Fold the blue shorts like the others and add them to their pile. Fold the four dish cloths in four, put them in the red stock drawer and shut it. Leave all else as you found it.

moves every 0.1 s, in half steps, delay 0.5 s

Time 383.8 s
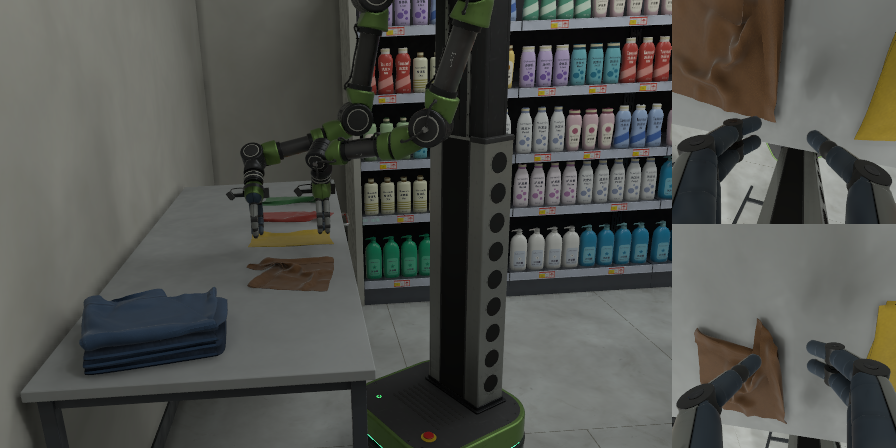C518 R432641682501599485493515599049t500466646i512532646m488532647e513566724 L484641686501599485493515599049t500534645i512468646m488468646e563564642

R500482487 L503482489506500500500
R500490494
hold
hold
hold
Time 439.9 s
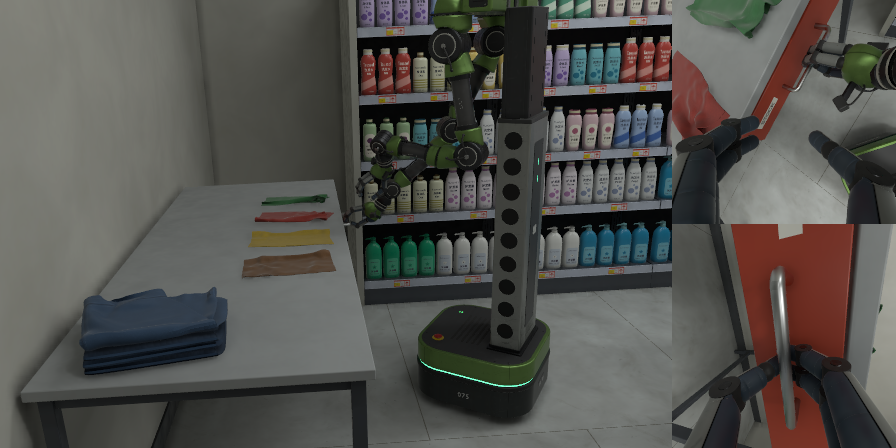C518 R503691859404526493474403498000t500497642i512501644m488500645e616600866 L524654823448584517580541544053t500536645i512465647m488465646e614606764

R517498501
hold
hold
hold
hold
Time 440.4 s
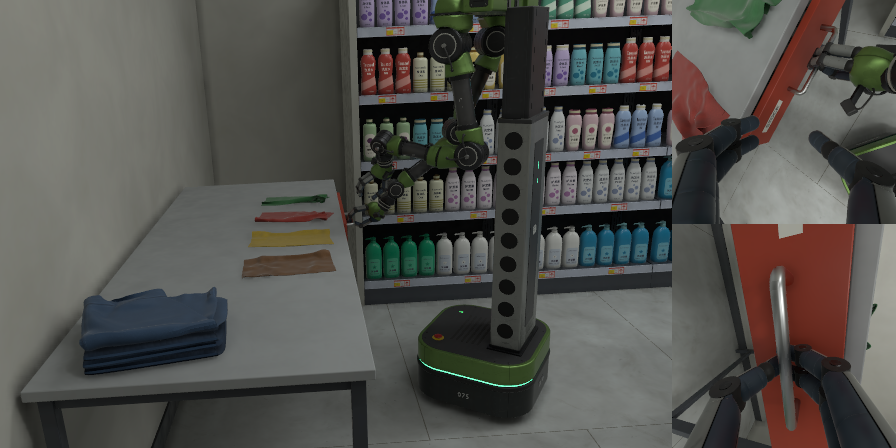C518 R506691859404526493474403498000t500497642i512501644m488500645e621602866 L524654823448584517580541544053t500536645i512465647m488465646e614606764

R511496501
R517496501
R526496502
R533496504
R543498502
R552498504
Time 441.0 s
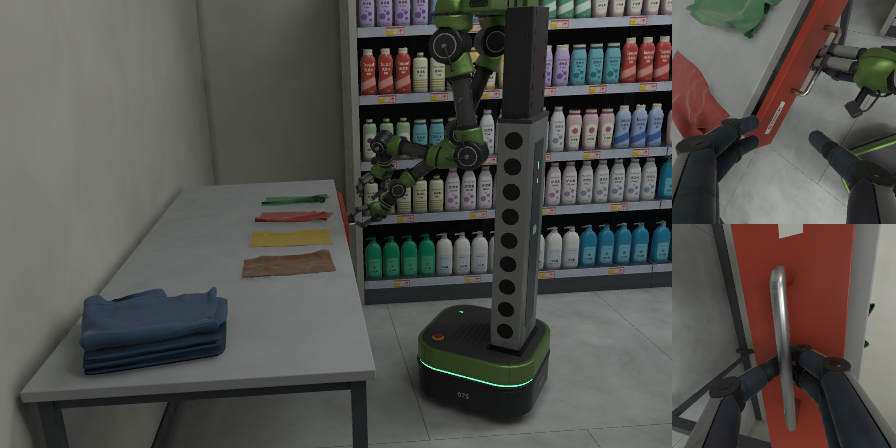C518 R508691859404526493474403498000t500497642i512501644m488500645e623603866 L524654823448584517580541544053t500536645i512465647m488465646e614606764

R561498505
R569498504
R573496505
R576496506
R576498506
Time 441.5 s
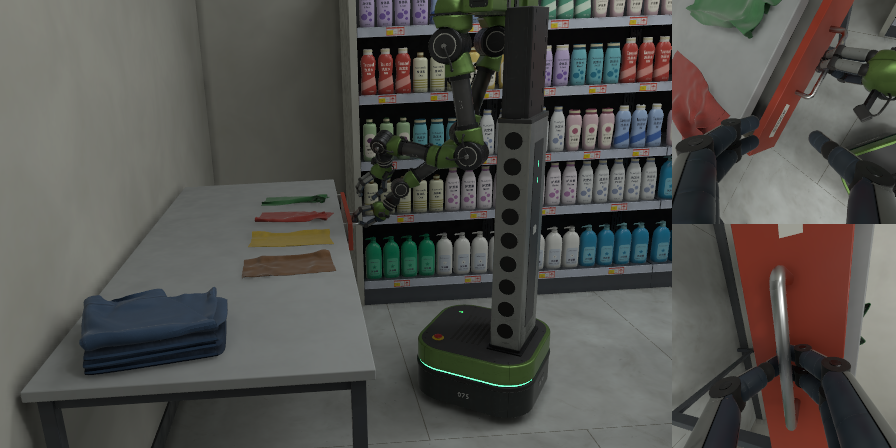C518 R513691860404526493474403498000t500497642i512501644m488500645e631605867 L524654823448584517580541544053t500536645i512465647m488465646e614606764

R576498506
R576498506
R576498506
R576496506
R576496506
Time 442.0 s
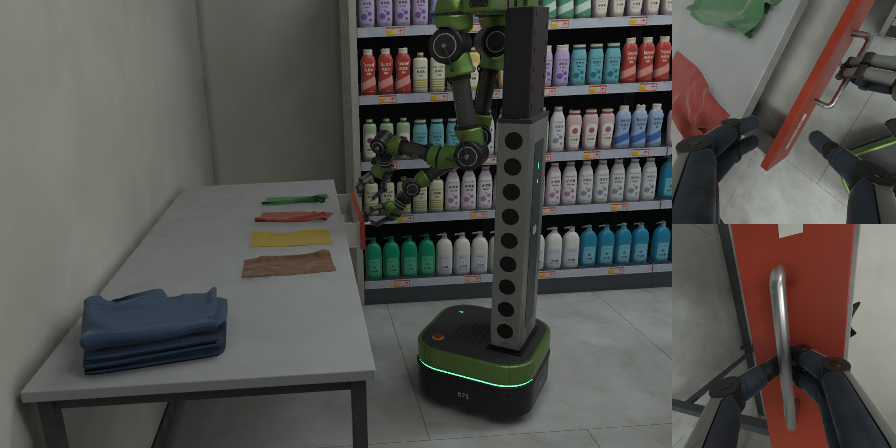C518 R526691860404526493474404498000t500497642i512501644m488500645e646608867 L524654823448584517580541544053t500536645i512465647m488465646e614606764

R571498506
R565498506i500484491
R554496505
R546496504
R537498502
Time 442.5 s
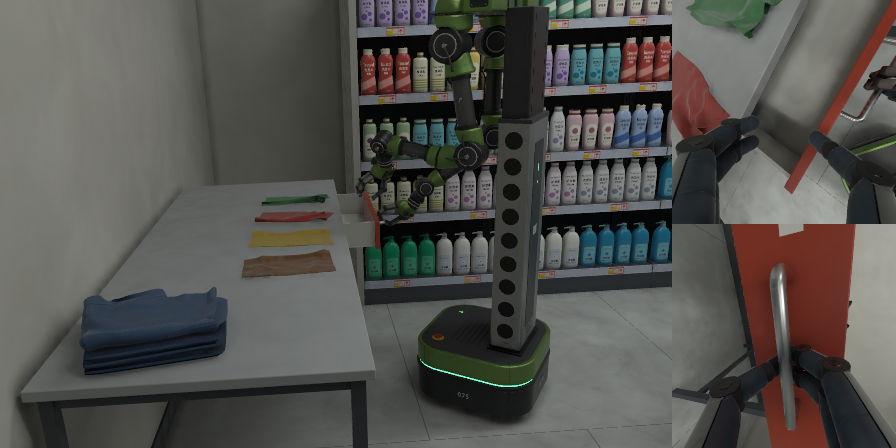C518 R540691861404526493474404498000t500497642i512500644m488500645e661608868 L524654823448584517580541544053t500536645i512465647m488465646e614606764

R528498501m500483490
R520498502
hold
hold
hold
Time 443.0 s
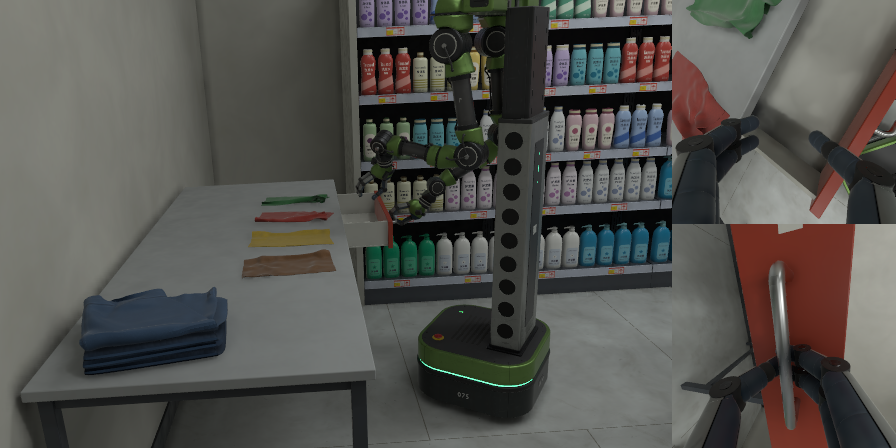C518 R551691862404526493474403498000t500497642i512500644m488499645e670607868 L524654823448584517580541544053t500536645i512465647m488465646e614606764

hold
R506498500
R511498501
R515496501
R520496502
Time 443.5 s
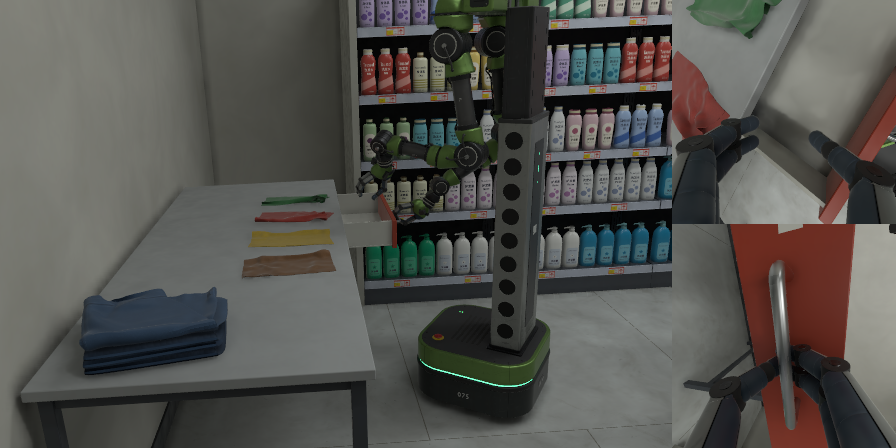C518 R554691863404526493474403498000t500497642i512500644m488499645e672607868 L524654823448584517580541544053t500536645i512465647m488465646e614606764

R520496502
R520498502
R519498500
R520498502
R520498502
R520498502
R520496502
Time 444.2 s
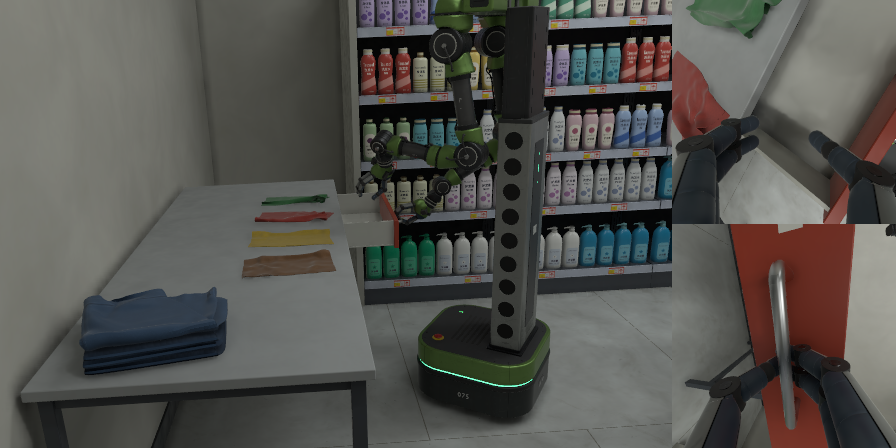C518 R556691863404526493474403498000t500497642i512500644m488499645e674606868 L524654823448584517580541544053t500536645i512465647m488465646e614606764

R520496502
R520498502
R519498500
R519498500
R519496500
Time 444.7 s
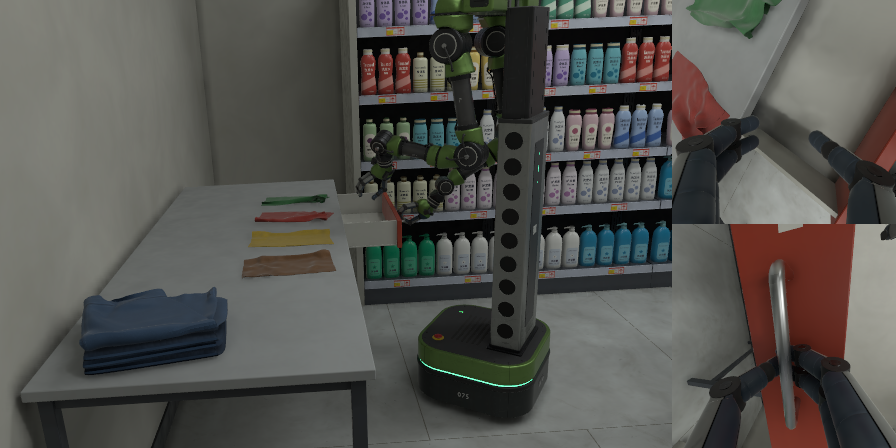C518 R559691863404526493474403498000t500497642i512500644m488499645e677606869 L524654823448584517580541544053t500536645i512465647m488465646e614606764

R520496502
R520498502
R520498502
R520498502
R520498502
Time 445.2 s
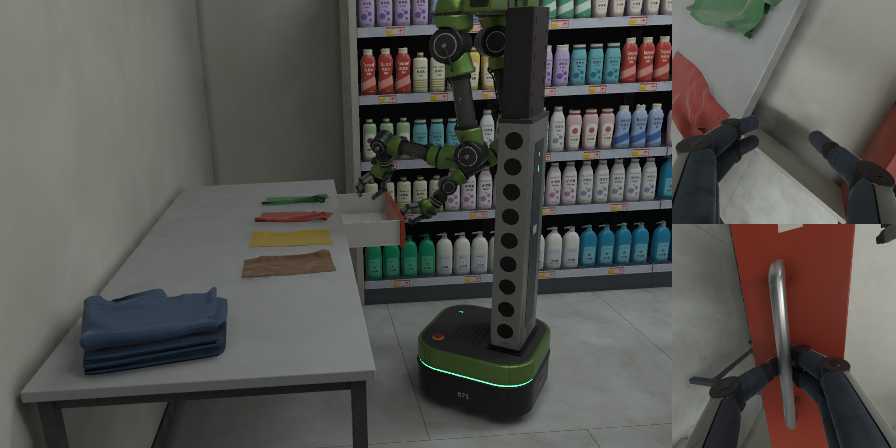C518 R563691863404526493474403498000t500497642i512500644m488499645e679605869 L524654823448584517580541544053t500536645i512465647m488465646e614606764

R520496502
R517496501
R517498501
R518498503
R520498502
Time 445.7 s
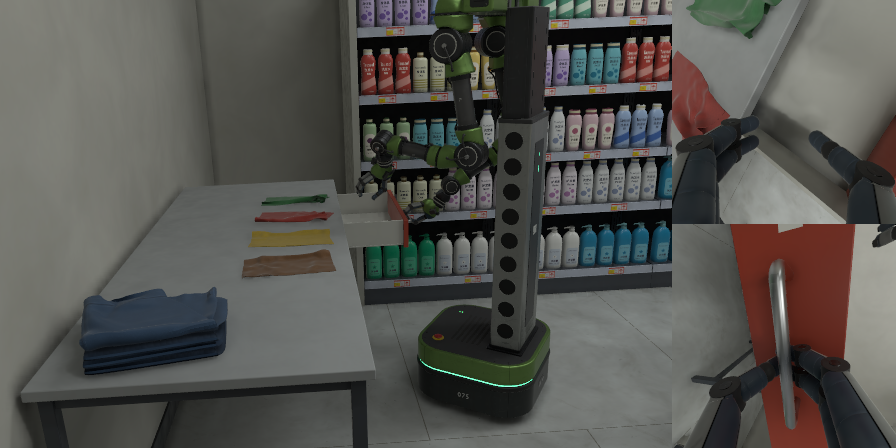C518 R566691863404526493474403498000t500497642i512500644m488499645e682604869 L524654823448584517580541544053t500536645i512465647m488465646e614606764

R520498502
R520498502
R520498502
R520498502
R520498502
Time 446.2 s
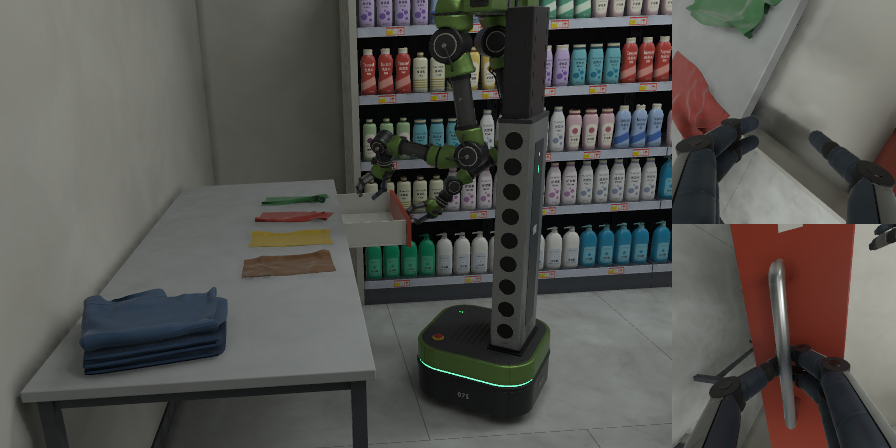C518 R569691864404526493474403498000t500497642i512500644m488499645e684604868 L524654823448584517580541544053t500536645i512465647m488465646e614606764

R519496500
R519496500
R519496500
R519498500
R520498502
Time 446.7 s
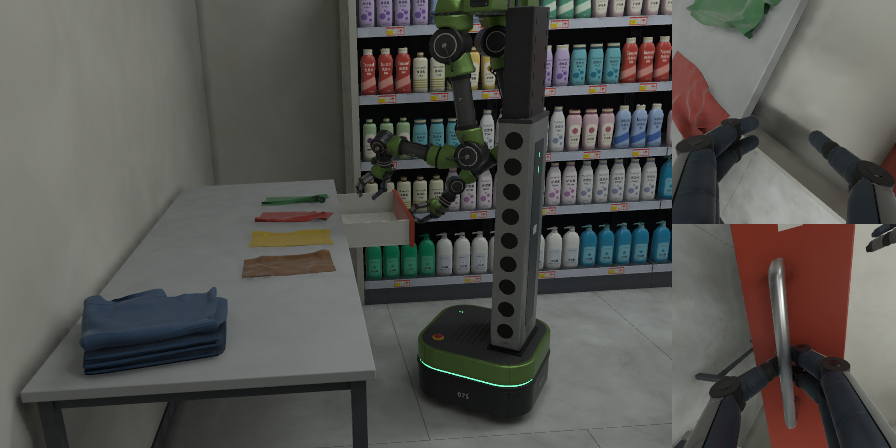C518 R572691864404526493474403498000t500497642i512500644m488499645e686603868 L524654823448584517580541544053t500536645i512465647m488465646e614606764

R520498502
R520498502
R519498500
R519498500
R519498500
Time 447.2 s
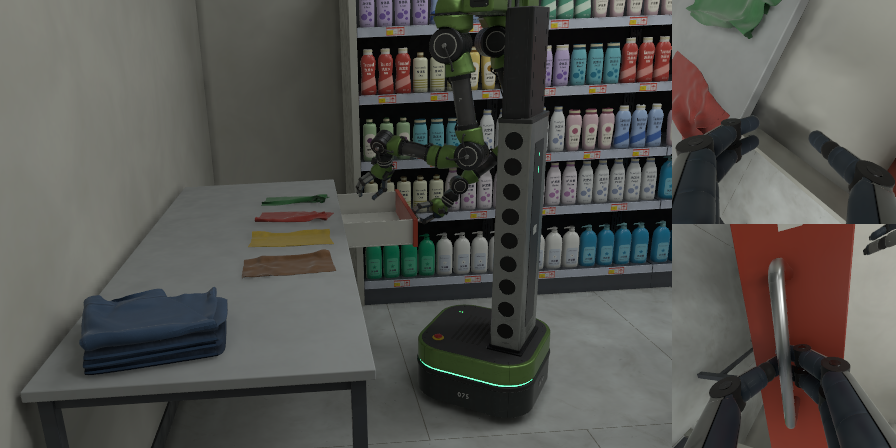C518 R575691864404526493474403498000t500497642i512500644m488499645e689602868 L524654823448584517580541544053t500536645i512465647m488465646e614606764

R519498500
R520498502
R520496502
R520496502
R519496500
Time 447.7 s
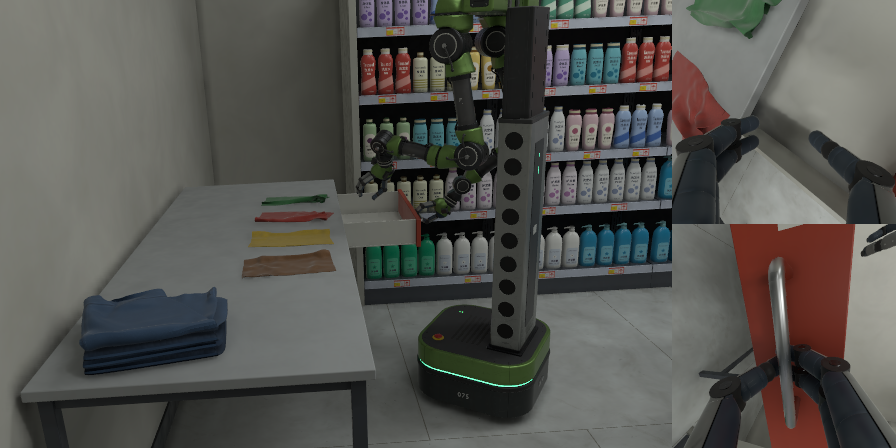C518 R578691864404526493474403498000t500497642i512500644m488499645e691601868 L524654823448584517580541544053t500536645i512465647m488465646e614606764

R517498501
R517498501
R520498502
R520498502
R520498502
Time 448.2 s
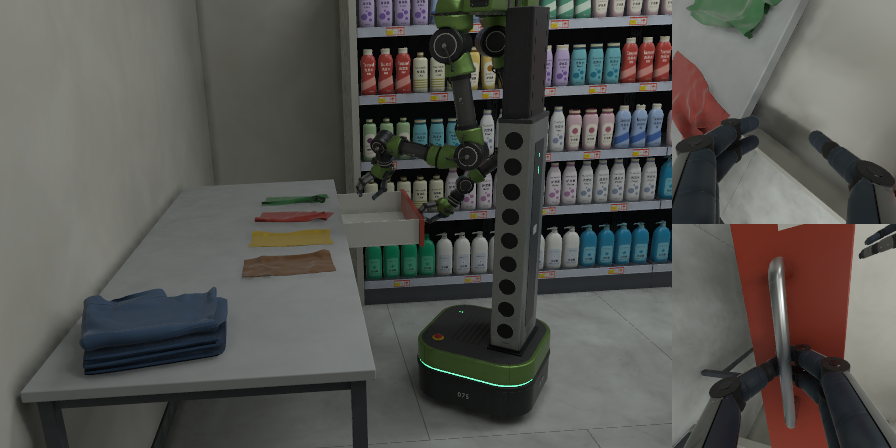C518 R581691865404526493474403498000t500497642i512500644m488499645e693600867 L524654823448584517580541544053t500536645i512465647m488465646e614606764

R519496500
R519496500
R519498500
R519498500
R519498500
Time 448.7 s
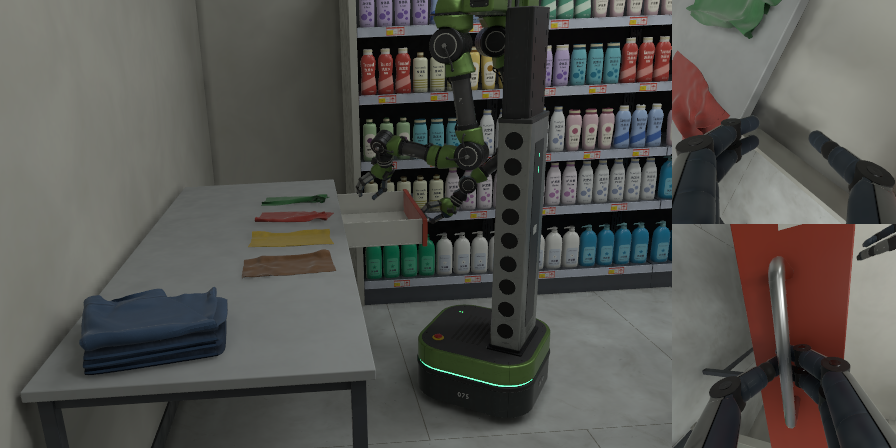C518 R584691865404526493474403498000t500497642i512500644m488499645e696599867 L524654823448584517580541544053t500536645i512465647m488465646e614606764

R519498500
R517498501
R518498503
R520496502
R519498500
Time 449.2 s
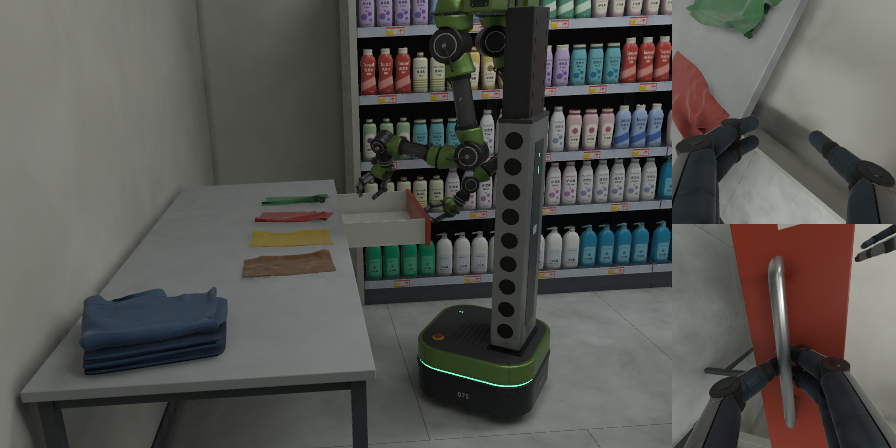C518 R588691865404526493474403498000t500497642i512500644m488499645e698598866 L524654823448584517580541544053t500536645i512465647m488465646e614606764

R519498500
R522498501
R502500499
hold
R501498497
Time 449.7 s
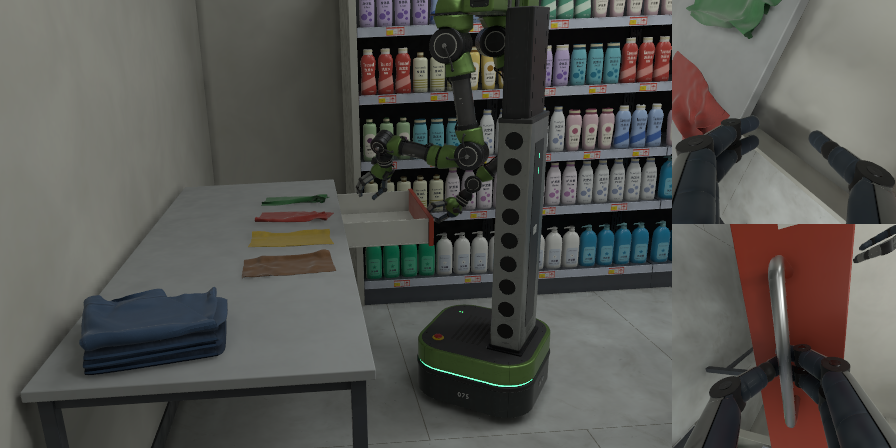C518 R590690865404526493474403498000t500497642i512500644m488499645e699597865 L524654823448584517580541544053t500536645i512465647m488465646e614606764

hold
hold
hold
R502498499t500517489i500487492m500486491
Rt500505498i500497498m500498498
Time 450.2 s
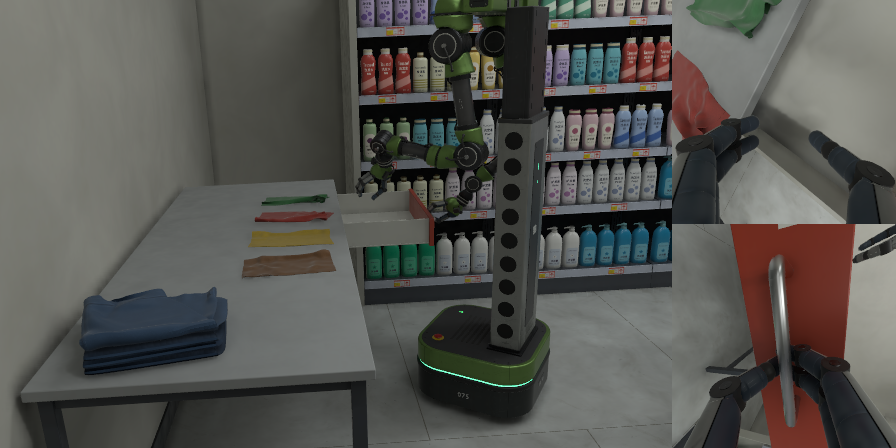C518 R590691865404526493474403498000t500498642i512500644m488499645e699597865 L524654823448584517580541544053t500536645i512465647m488465646e614606764

R508496499499500498500t500493503i500507502m500508502
R519496500501500496500t500489503i500509502m500510502
R532496500500500494500t500482503i500517502m500517502
R540494501501500491500t500494502i500505501m500505501
R549490502501500489500t500496501i500504500m500504500
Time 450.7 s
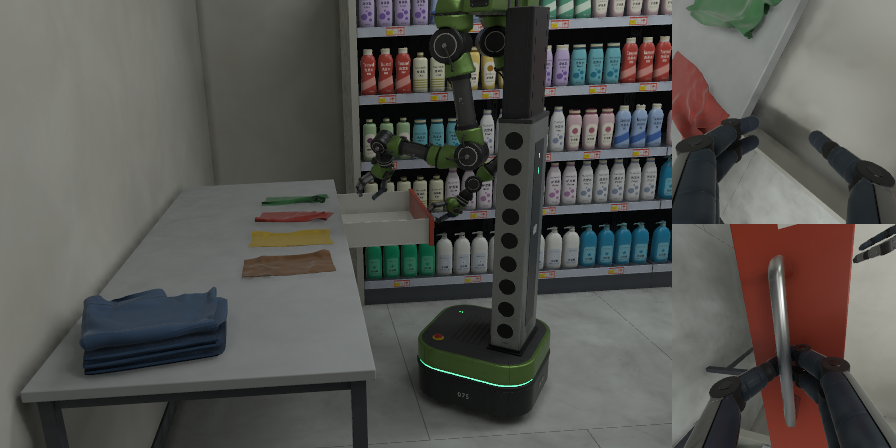C518 R590691865404526493474403498000t500497642i512500644m488500645e699597865 L524654823448584517580541544053t500536645i512465647m488465646e614606764

R552486504500500487500t500495500i500504499m500504499e533474441
R546480504497502484500t500486500i500513499m500513498
R532470506494506481500t500478499i500521499m500522498
R522458508491510480500t500484500i500518500m500518500
R515448512490512478500i500510500
